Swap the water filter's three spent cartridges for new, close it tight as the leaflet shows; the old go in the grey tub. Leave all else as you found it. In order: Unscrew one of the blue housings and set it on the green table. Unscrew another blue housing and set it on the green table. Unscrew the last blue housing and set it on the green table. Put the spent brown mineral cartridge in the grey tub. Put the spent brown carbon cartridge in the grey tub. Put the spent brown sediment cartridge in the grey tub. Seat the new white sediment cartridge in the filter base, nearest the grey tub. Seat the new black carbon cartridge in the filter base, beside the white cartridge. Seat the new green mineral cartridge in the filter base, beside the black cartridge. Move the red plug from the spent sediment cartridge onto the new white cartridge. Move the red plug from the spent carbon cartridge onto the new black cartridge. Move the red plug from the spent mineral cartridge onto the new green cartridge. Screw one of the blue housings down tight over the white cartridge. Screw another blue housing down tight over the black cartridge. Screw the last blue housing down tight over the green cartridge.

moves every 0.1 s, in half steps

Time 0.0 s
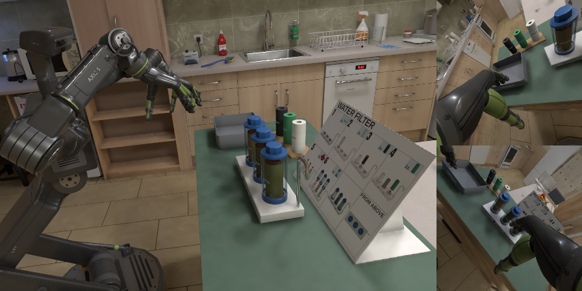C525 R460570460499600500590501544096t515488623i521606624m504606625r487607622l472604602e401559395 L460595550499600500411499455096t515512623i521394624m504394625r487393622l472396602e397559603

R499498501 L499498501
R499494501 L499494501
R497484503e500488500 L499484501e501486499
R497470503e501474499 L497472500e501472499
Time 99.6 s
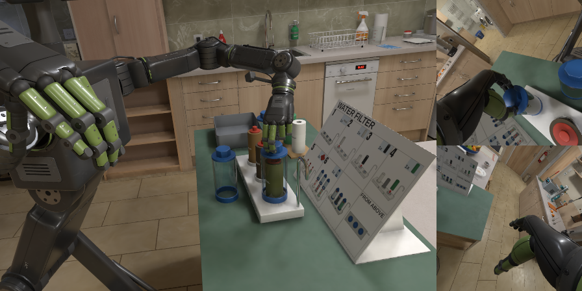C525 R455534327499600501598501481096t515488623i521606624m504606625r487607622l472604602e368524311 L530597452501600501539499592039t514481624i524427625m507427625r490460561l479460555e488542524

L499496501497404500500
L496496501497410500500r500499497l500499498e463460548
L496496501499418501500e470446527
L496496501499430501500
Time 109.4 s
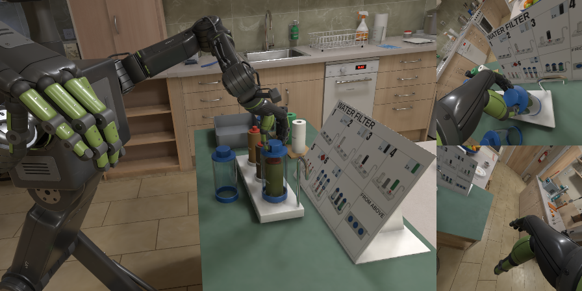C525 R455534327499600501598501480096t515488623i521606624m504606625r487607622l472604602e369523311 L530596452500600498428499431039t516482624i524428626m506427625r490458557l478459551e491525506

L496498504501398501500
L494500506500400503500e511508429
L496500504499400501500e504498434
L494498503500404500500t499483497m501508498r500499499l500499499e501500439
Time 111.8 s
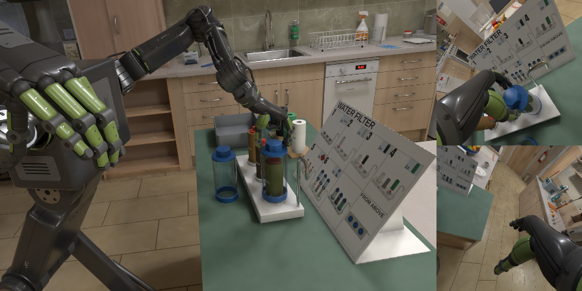C525 R455534327499600501598501481096t515488623i521606624m504606625r487607622l472604602e369523311 L530596452499600500400499490059t515490624i523416626m506416626r490460566l478461559e485518516

L499498501499602499500e468520584
L499498504499590499500
L500496503499580499500
L500498503500574500500
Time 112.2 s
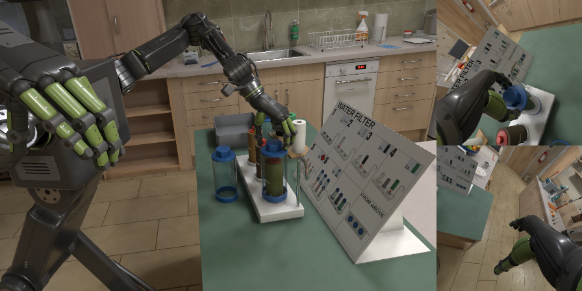C525 R455534327499600501598501481096t515488623i521606624m504606625r487607622l472604602e369524311 L530596452499600501412499548059t515490624i523416626m506416626r490460566l478461559e479522531

L500498503500568500500
L501498501497566500500e499542524
L501496501499566499500e506560520
L500498506499568499500
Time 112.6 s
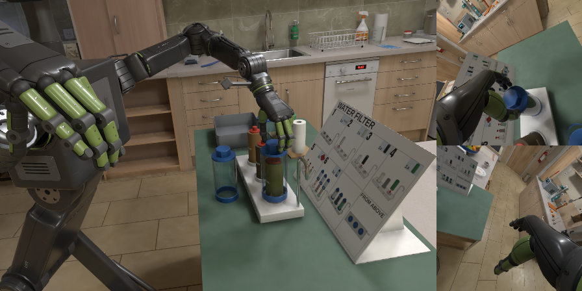C525 R455534327499600501598501480096t515488623i521606624m504606625r487607622l472604602e369524311 L530596452499600501448499585059t515490624i523416626m506416626r490460566l478461559e479531535

L500500506500572500500
L500498503501576499500
L497498500501588499500e532530459
L496500501501600499500
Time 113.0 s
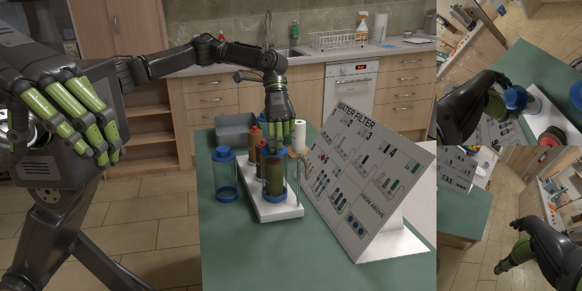C525 R455534327499600501598501481096t515488623i521606624m504606625r487607622l472604602e369524311 L530596452500600502504498600059t515490624i523416626m506416626r490460566l478461559e484540531

L499498501500606500500
L499500501500608500500e543510405
L497500503501608499500
L497498503503604497500
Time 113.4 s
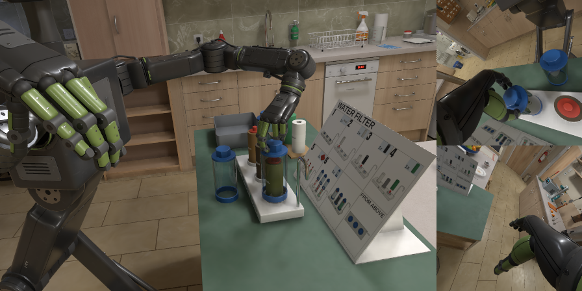C525 R455534327499600501598501481096t515488623i521606624m504606625r487607622l472604602e369524311 L530596452500600500581500559059t515490624i523416626m506416626r490460566l478461559e493543512

L497498503501584499500
L497498503503558500500
L499498504503530500500
L499500504501510499500
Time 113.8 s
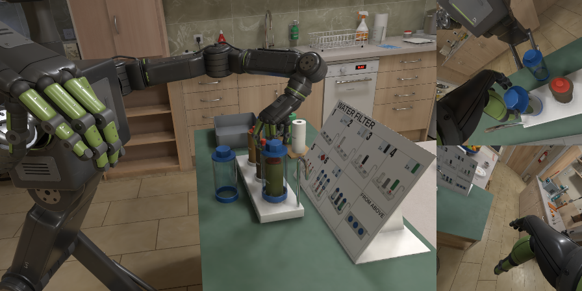C525 R455534327499600501598501481096t515488623i521606624m504606625r487607622l472604602e369524311 L529596452500600500597500526059t515490624i523416626m506416626r490460566l478461559e496544499

hold
hold
hold
hold
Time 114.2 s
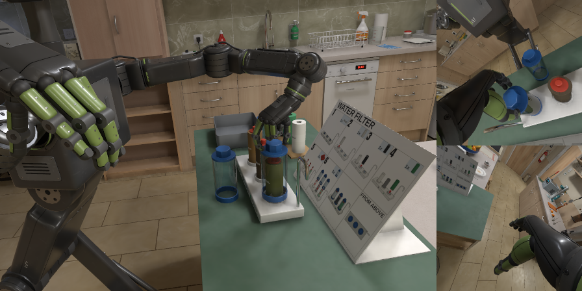C525 R455534327499600501598501481096t515488623i521606624m504606625r487607622l472604602e369524311 L530596452500600500597500525059t515490624i523416626m506416626r490460566l478461559e496544499

L501496501t500495500i500505500m500505500
hold
L500498503500498500500m500505500
Lt500496500i500505500m500506500
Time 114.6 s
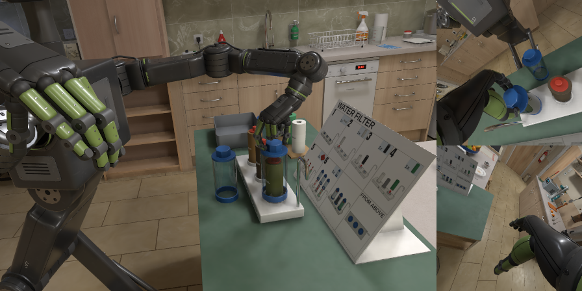C525 R455534327499600501598501481096t515488623i521606624m504606625r487607622l472604602e369524311 L530596452500600500597499526049t515485625i523421626m506421626r490460566l478461559e496544499

Lt500496500i500505500m500506500
L497498503500498500500i500505500m500506500
Lt500496500i500506500m500501500e500494500
L499498501500496500500t500499500i500501500m500502499
